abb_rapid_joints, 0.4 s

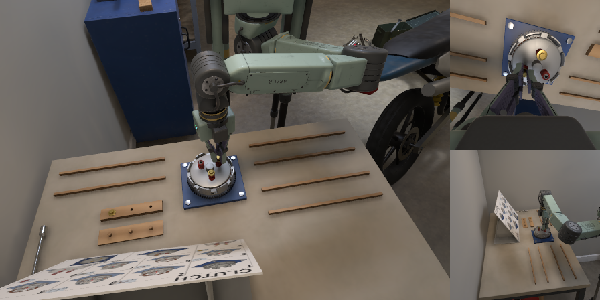R joints -47 103 72 118 70 99 81, 614 -99 100, 0 0 -100, 43 -90 0, 6. Torso joints 618. Base. Camera 1059 -29 661, -63 -7 -77, -7 100 -4
MoveAbsJ [-47.3,103.0,72.4,118.0,70.0,98.8,80.5], vmax, fine, tool0;
g_MoveTo 6.1;
Set_torso [618.3];
Set_base [0.0,0.0,0.0];

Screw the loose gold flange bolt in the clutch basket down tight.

MoveAbsJ [-47.2,102.7,72.4,118.1,70.2,99.0,131.3], vmax, fine, tool0;
g_MoveTo 0.0;
Set_base [-0.1,0.1,0.0];
